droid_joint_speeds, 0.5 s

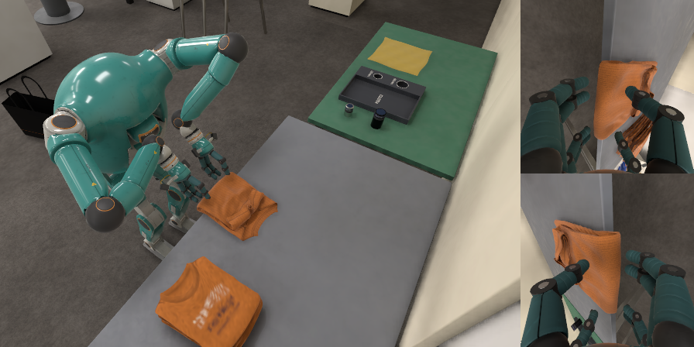R joints 104 49 -87 143 35 -100 -64, 434 -72 33, 68 4 -74, -74 1 -68, 51, tips 0 -35 145, 12 34 146, -12 34 147. L joints 141 36 -121 140 -137 76 149, 431 47 36, 68 -6 -73, 73 3 68, 52, tips 0 35 146, 12 -34 147, -12 -33 146. Torso joints 383. Base. Camera 972 -529 1000, -34 53 -78, 84 54 0

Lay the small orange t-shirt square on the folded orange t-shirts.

[-0.10, -0.12, -0.23, -0.03, -0.40, -0.13, 0.11, 0.59, 0.000, 0.000, 0.000, 0.000, 0.000, 0.000, 0.000, 0.000, 0.000, -0.31, -0.13, 0.00, -0.02, -0.30, 0.41, 0.08, 0.59, 0.000, 0.000, 0.000, 0.000, 0.000, 0.000, 0.000, 0.000, 0.000, 0.006, 0.000, 0.000, 0.000]
